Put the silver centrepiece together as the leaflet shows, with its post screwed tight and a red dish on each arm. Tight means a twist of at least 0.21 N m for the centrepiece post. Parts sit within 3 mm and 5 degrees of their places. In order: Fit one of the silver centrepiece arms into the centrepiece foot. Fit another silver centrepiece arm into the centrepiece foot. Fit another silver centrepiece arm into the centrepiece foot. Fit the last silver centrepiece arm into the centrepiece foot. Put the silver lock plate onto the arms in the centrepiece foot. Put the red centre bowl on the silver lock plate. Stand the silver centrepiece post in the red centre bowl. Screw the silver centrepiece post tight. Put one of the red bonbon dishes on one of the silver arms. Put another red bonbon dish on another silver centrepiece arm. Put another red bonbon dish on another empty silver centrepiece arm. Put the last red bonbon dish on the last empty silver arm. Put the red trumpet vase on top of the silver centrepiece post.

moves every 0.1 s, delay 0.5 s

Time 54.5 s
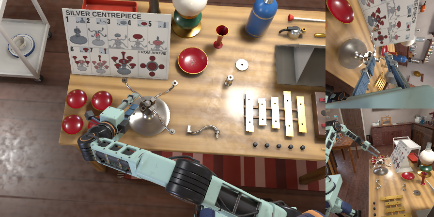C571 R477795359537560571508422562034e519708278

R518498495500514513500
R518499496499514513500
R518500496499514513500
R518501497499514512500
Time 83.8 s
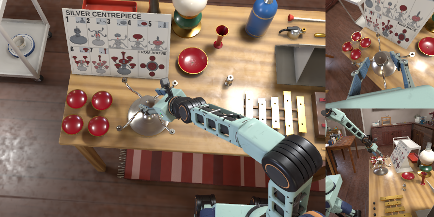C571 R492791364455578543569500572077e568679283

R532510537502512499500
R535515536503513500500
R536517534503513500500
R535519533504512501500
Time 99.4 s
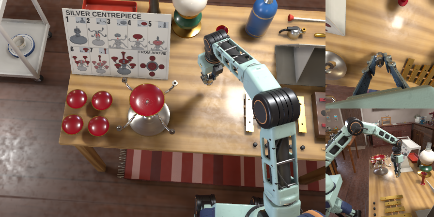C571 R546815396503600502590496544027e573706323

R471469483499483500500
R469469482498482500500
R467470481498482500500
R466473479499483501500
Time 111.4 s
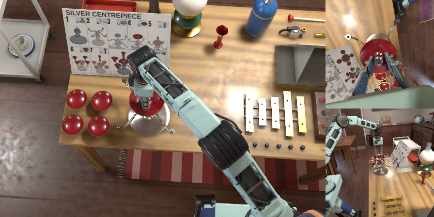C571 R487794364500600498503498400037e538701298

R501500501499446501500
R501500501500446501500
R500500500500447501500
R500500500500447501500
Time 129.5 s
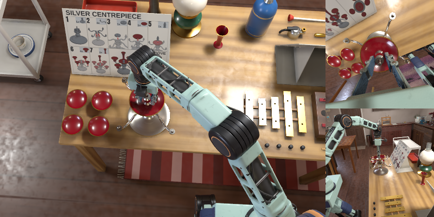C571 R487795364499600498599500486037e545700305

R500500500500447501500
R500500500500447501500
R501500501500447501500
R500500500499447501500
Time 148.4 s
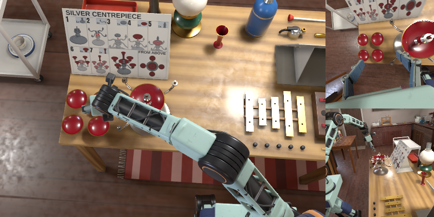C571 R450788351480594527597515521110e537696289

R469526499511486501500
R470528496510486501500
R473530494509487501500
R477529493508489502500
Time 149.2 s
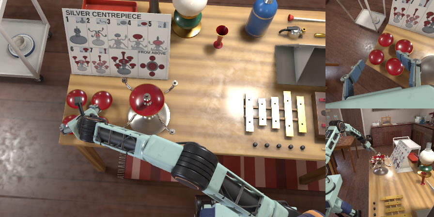C571 R423808349461582541577505563110e521709287

hold
R501500501
hold
hold
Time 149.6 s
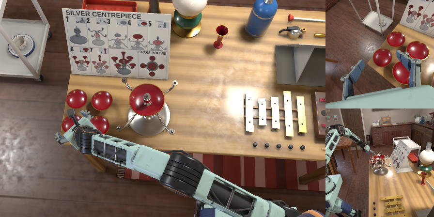C571 R415819346455578543569500572110e514717283

R500513506500500501500
R500526510
R497532512
R492527509
R492524507
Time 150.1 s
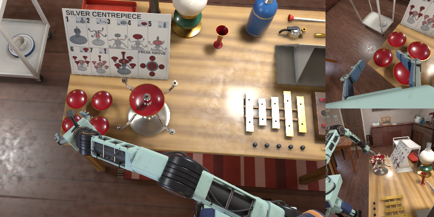C571 R415819346455578544569499572110e513718283

R494518505
R497509503
R499503501
hold
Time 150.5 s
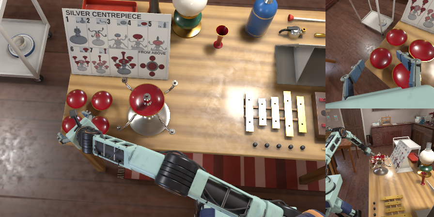C571 R414828349455578544569500572110e511724285

R500500500500500500466
hold
hold
hold
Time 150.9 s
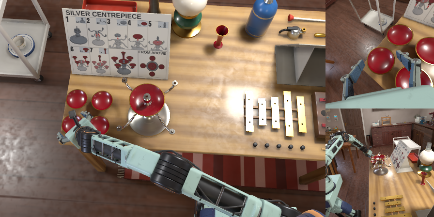C571 R412836351455578544569500572110e508732287

hold
hold
hold
hold
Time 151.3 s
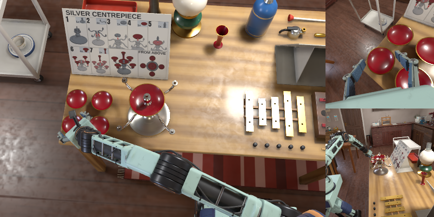C571 R412836351454578544569500572098e508733287

R501486497500500496490
R503472495500500492500
R508460495500499488500
R515459496500498486500
R521457496500497485500
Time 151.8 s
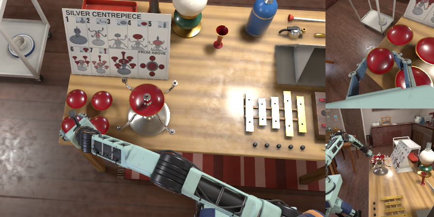C571 R412836352454577544569500572083e508732287

R526457497499496486500
R528457498497493488500
R530458498496491491500
R531460498495489495500
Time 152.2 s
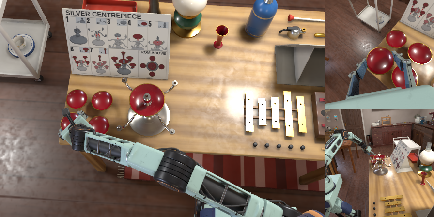C571 R414823350464583544567490573083e510727288

R532461498495487498500
R533464498495485502500
R533470498495484505500
R533477498496485507500
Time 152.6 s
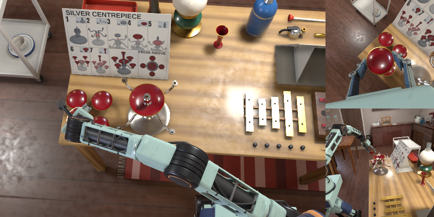C571 R425805348476589540558480579083e517716289

R533485497496485509500
R533494496496486509500
R531502495497487509500
R523510491498488509500
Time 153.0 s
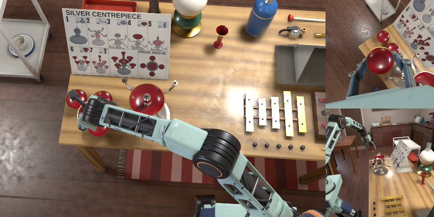C571 R438789348469590529540485590083e534700293

R515515488498490508500
R509518487498491507500
R504517489498493506500
R501510493499496504500
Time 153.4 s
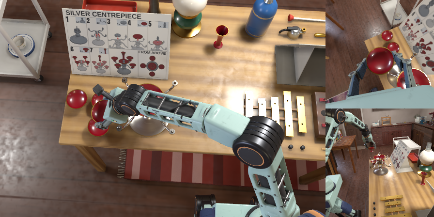C571 R453783347452586517522493597083e555689297

hold
hold
hold
R506506501501500500500
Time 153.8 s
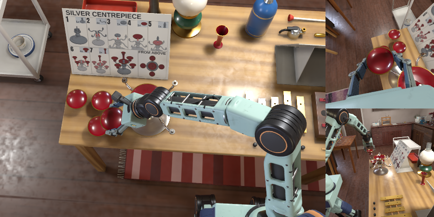C571 R459789342441580508508496600083e569689304

R510511501502500500500
R508512501
R503511500
R500508501
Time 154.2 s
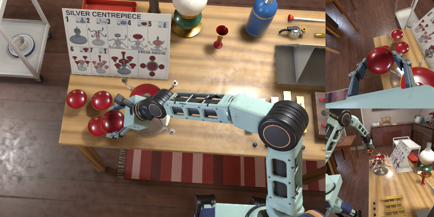C571 R459791341439579506506497600083e571691307

R499505500
R498503500
R498503500
R500503500
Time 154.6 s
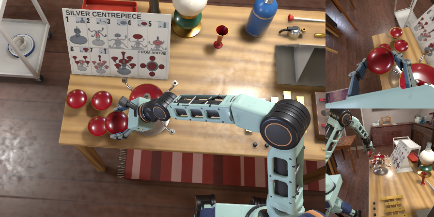C571 R462795341439579507506496600083e572691308

R501503500
hold
hold
hold
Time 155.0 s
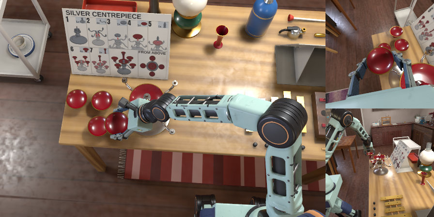C571 R461798341439579507506496600083e571692309

R501503500
R501506500
R500507500501500500500
R500506500
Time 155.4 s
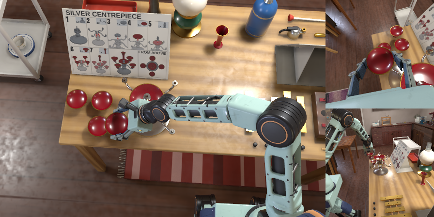C571 R461799341439579507506496600083e571693310

R500504500
R500503500
hold
hold
hold
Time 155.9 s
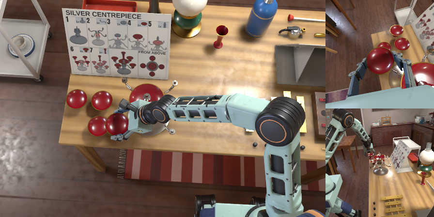C571 R461801341439579508506495600083e570694310

R500501500500500500521
hold
hold
hold
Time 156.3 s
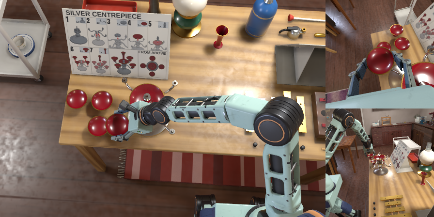C571 R461802341439579508506495600083e570694311

hold
hold
R503495500
R509485499
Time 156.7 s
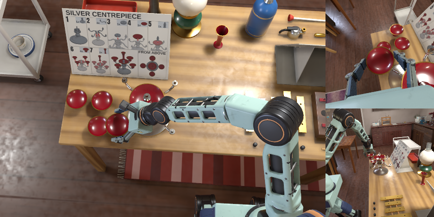C571 R461802341439579508506495600102e570694311

R514476498
R517471498
R514476498
R507488499
hold
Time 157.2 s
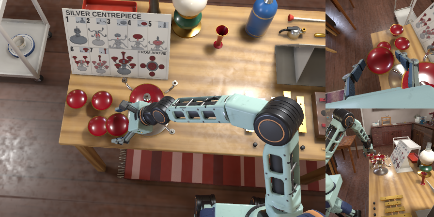C571 R462802341439579508506495600104e570694311

hold
hold
B500501500
B499504500
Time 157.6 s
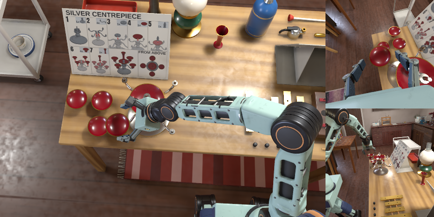C571 R468791340439579509507494600104e578688305

B497508500
B496513500
B495517499
B493521499
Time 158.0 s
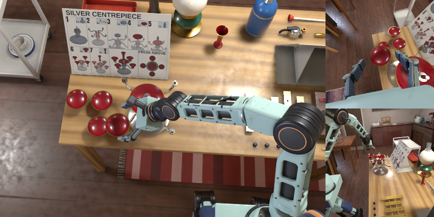C571 R468790340439579508506495600104e579688305

B492524499
B491528499
B490531499
B489533499
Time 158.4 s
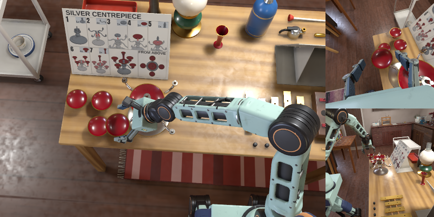C571 R464790339439579508506495600104e576688304

B489535499
B489537499
B488537499
B488537499
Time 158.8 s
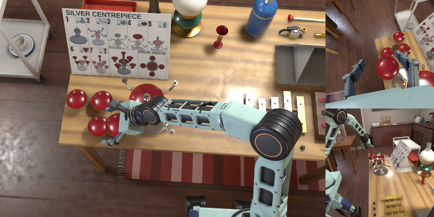C571 R453790337439579508507495600104e565688301

B488538499
B488538499
B488536499
B489535498
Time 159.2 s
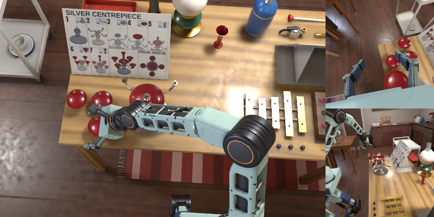C571 R438790333439579509507495600104e550688297

B490533499
B490530499
B491528499
B492524499
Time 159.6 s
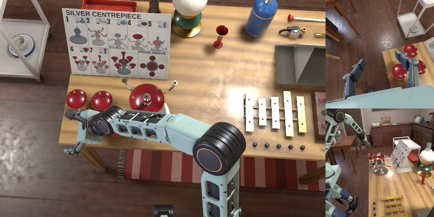C571 R421790329439579509507495600104e533688293

B493521499
B495517500
B496512500
B497508500
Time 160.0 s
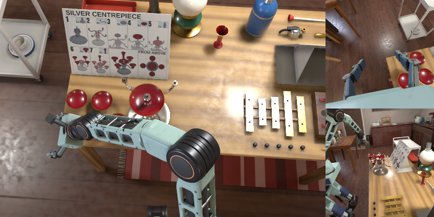C571 R407790326439579509508495600104e519688289

hold
hold
hold
hold
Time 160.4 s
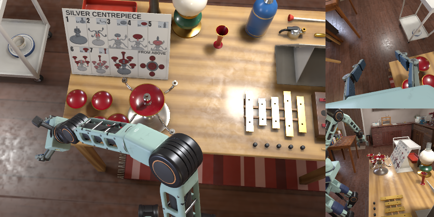C571 R399790324439579509508495600104e510688287

hold
R502495506498505498506
R505490513496509496500
R507487516495513496500
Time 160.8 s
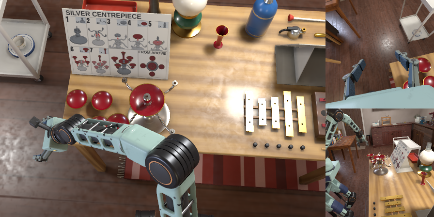C571 R398790323439579509508495600104e507688286

R510489518495515495500
R511491518495516494500
R511493518495517494500
R512495518495518495500
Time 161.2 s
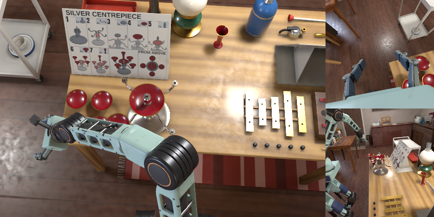C571 R398789325441580511513496599106e507687285

R513495517496518495500
R513497516496518495500
R512498515496518495500
R512499516497519495500
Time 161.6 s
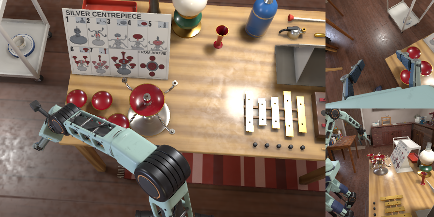C571 R402785333450585516534503594110e502684279

R512500515498518495500
R512502514498518496500
R511503514498519496500
R511504514499519496500
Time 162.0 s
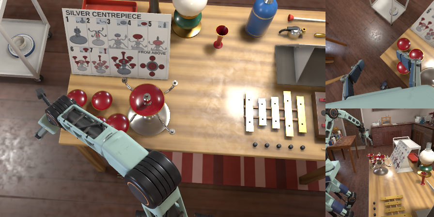C571 R408783340462590521558506581110e497683275

R510505513500519496500
R510507512500518496500
R510508512500518496500
R509508512501519497500
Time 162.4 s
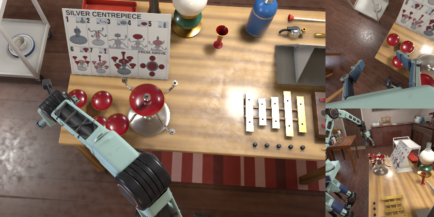C571 R413783347474593526578505562110e492684275

R509508512502519497500
R509509511502518497500
R509510511502518497500
R509511510503519497500
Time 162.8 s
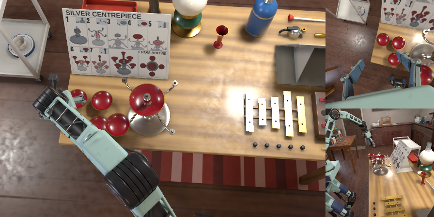C571 R417786352487595530592500538110e486687275

R508511510504518497500
R508511510504518497500
R508512510504518497500
R508513510505518497500
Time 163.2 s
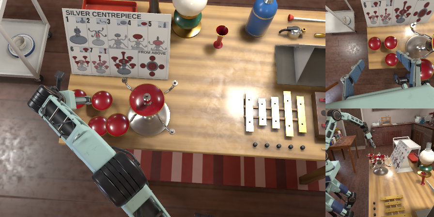C571 R421790357501594533599496510110e479690277

R508513510506518497500
R507514509506517497500
R507515509507517497500
R507517509508517498500
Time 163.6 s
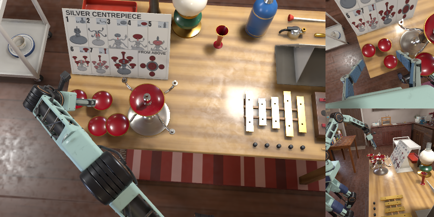C571 R424795362514592535598492482110e471696278

R506517508508517498500
R506518507508516498500
R504520507508515498500
R504520506508514498500
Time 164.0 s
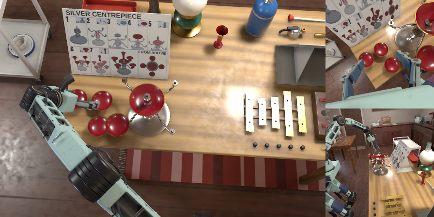C571 R428801366528589537589490456110e463703280

R504519505507512498500
R503516505506510498500
R503514504505508498500
R502509503
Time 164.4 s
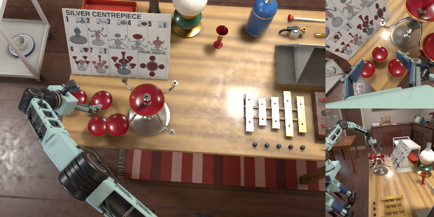C571 R430809370540583538575494434110e455713282

R501503501501501500500
hold
hold
R503510503
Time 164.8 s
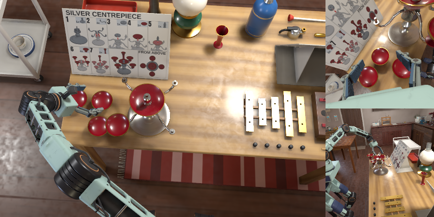C571 R432817372550578537561499421110e448725284

R506521506
R509526508
R509526508
R508523507
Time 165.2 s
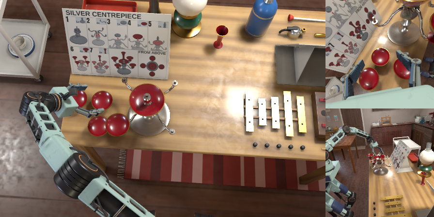C571 R433818373551578537559500420110e447728285

R508521506
R506516504
R505513503
R503508502
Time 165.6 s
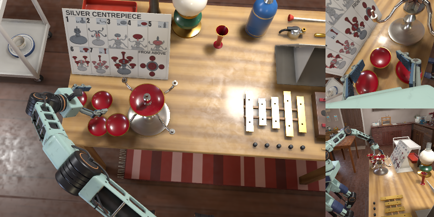C571 R435827375551578537559500419110e447732287

hold
hold
R499500500500500501466
hold
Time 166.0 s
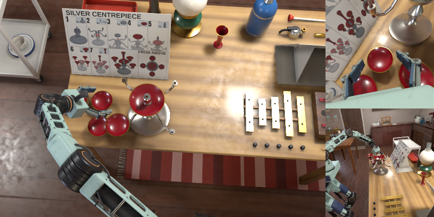C571 R438835378551578537559500419110e447737289

R500500500500500500500
hold
hold
hold
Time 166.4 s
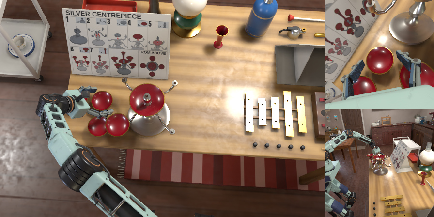C571 R439836378551578537559500420110e447738290

hold
hold
R500488504498497500490
R501476508495493501500
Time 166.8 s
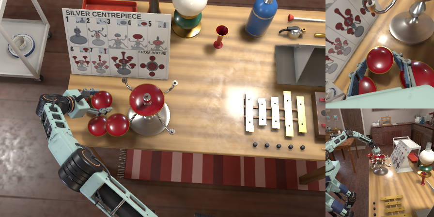C571 R439836378550578537559500419083e447738290

R501468511494489502500
R502469511493487502500
R501469511493485502500
R501470511494484503500
R501471510495484503500
R502472509496484502500
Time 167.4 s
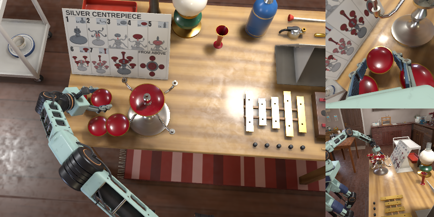C571 R439831380548579538564498423083e449733290

R503474508497484502500
R503475507498483502500
R505475505499482502500
R509476502499483502500
